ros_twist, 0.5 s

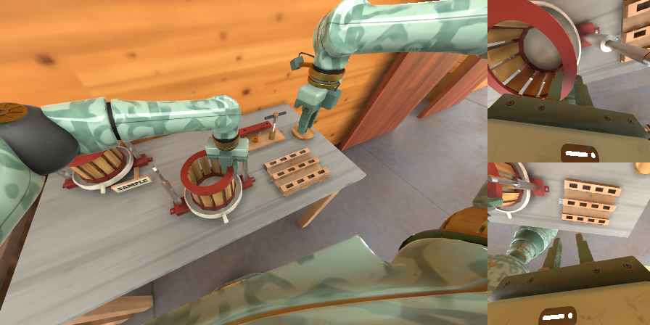R 418 -304 1101, 0 0 -100, 44 -90 0, 28. L 435 -84 968, -1 -1 -100, -41 -91 2, 22. Base. Camera 130 -25 1391, 59 -20 -78, -32 -95 0

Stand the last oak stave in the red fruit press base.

right_twist: {linear: {x: 0.000, y: 0.000, z: 0.000}, angular: {x: 0.00, y: 0.00, z: 0.00}}
right_gripper: {position: 0.028}
left_twist: {linear: {x: -0.002, y: -0.004, z: -0.021}, angular: {x: 0.11, y: -0.05, z: 0.00}}
left_gripper: {position: 0.000}
cmd_vel: {linear: {x: 0.000, y: 0.000}, angular: {z: 0.000}}
